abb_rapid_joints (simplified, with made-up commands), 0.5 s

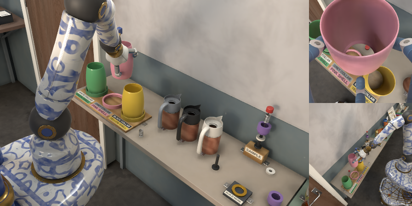R joints 47 18 67 130 15 -4 84, 534 177 264, 63 41 -66, 18 -91 -38, 101, tips 0 -62 146, 51 31 146, -47 27 147. Torso joints 497. Base. Camera -305 -615 853, 67 48 -57, 61 -79 5
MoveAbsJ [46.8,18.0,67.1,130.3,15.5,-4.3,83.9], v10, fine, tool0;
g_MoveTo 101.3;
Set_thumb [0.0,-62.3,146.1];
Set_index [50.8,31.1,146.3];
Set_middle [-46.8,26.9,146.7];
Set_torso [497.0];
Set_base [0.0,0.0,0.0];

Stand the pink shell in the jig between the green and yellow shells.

MoveAbsJ [20.9,33.8,45.4,130.8,7.0,-21.3,84.6], v300, fine, tool0;
g_MoveTo 87.2;
Set_thumb [0.0,-59.3,147.1];
Set_index [47.8,26.1,146.2];
Set_middle [-48.1,27.5,146.7];
